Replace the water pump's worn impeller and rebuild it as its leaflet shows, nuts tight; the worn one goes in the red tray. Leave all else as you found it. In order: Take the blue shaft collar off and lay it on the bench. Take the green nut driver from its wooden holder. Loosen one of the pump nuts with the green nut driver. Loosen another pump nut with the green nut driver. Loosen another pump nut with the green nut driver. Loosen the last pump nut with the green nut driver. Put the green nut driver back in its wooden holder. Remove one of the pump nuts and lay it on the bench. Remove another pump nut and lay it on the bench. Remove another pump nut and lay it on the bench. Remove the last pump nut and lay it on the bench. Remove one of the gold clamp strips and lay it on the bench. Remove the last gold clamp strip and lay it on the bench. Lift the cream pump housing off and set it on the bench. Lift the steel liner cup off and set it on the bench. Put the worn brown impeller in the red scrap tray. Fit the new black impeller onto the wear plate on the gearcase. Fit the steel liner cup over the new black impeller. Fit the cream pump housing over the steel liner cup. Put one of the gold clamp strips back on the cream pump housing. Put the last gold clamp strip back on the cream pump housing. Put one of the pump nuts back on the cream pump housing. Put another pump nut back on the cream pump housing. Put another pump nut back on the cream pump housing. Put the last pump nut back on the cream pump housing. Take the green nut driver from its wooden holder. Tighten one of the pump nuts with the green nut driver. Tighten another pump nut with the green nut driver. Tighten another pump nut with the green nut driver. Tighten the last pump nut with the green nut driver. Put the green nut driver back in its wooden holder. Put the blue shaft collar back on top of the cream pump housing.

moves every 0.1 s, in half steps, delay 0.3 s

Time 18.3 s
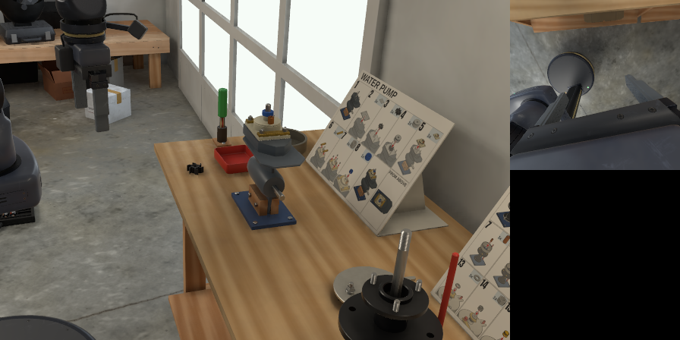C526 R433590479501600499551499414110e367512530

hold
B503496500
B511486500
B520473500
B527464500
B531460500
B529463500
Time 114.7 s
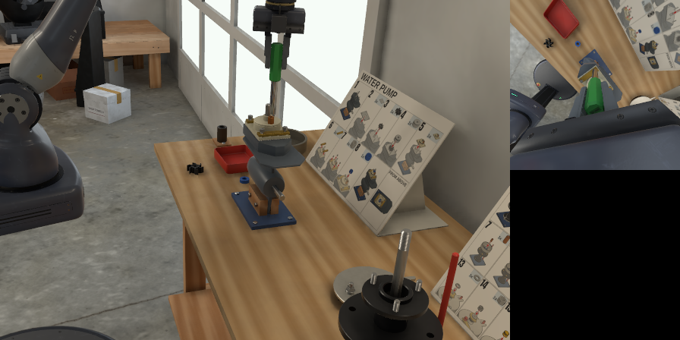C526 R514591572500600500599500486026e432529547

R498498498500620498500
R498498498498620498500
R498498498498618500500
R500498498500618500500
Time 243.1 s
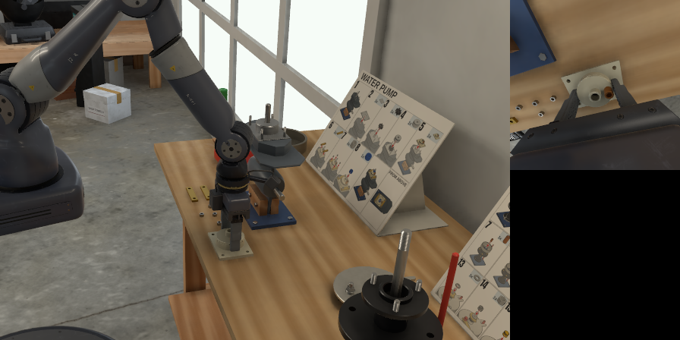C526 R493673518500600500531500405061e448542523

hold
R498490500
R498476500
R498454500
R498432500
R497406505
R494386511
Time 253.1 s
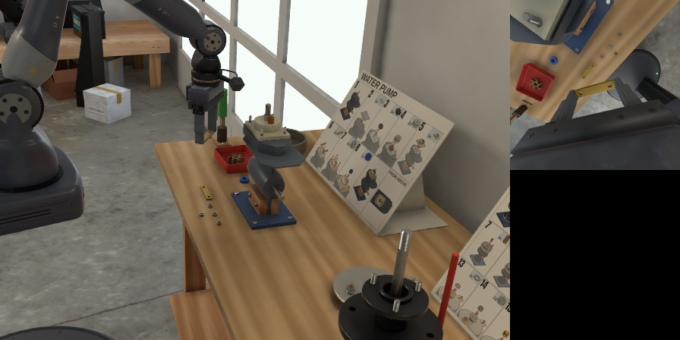C526 R477631569500600500467500406071e415519545

R584430455498550500500
R592448451500550500500
R588482452500550498500
R577514460498548498500
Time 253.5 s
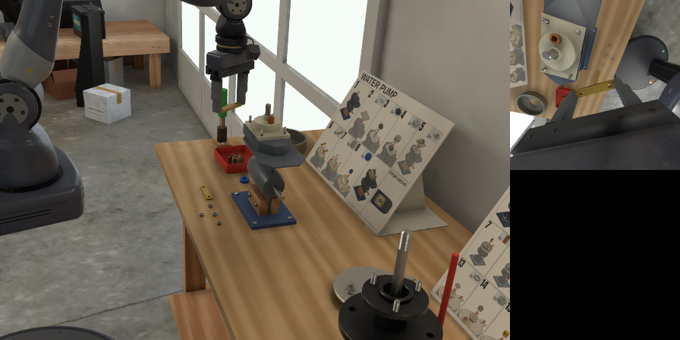C526 R491610561500600500434500425071e415518541

R554540471500542498500
R534554483500534498500
R513550492500518498500
R502536498
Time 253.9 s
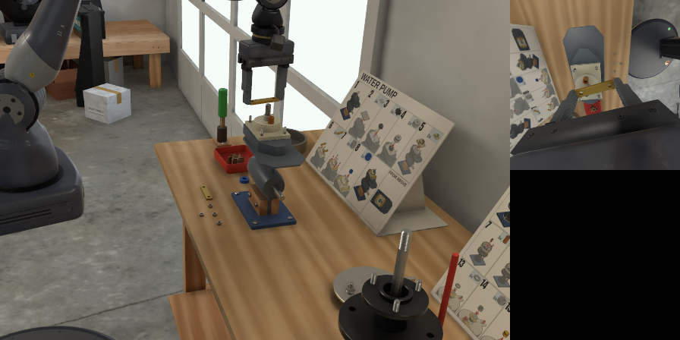C526 R509605552500600500411499454071e428525539

R498518498500500500500
hold
hold
hold
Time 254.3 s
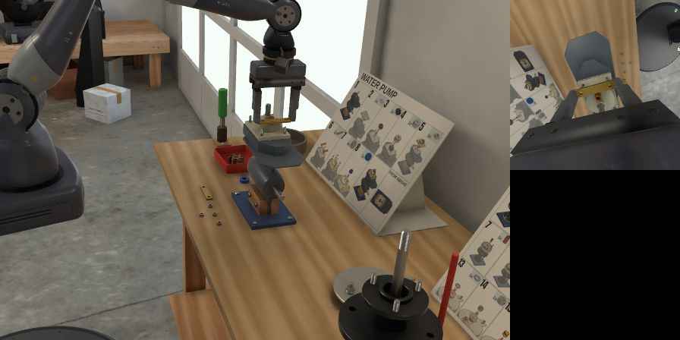C526 R514615549500600500405500469071e434529539

R498502500
R498506498
R498510498
R498512498
R498512500
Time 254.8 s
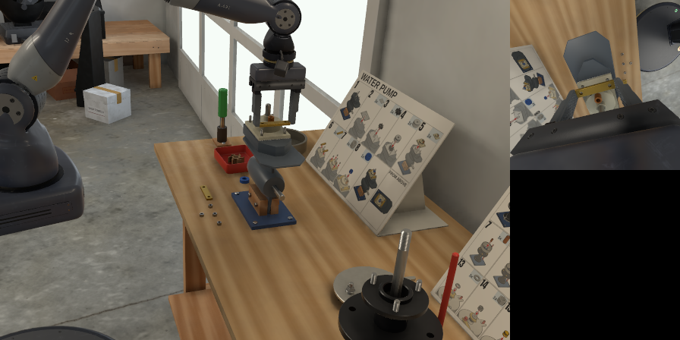C526 R514616549500600500405500469071e434529539

R498512500
R500512500
R500510498
R498506498
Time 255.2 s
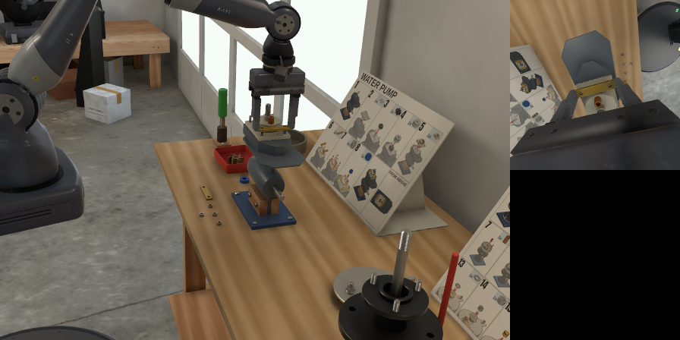C526 R514619549500600500405500469071e435530539

R498504498
R498502500
hold
hold
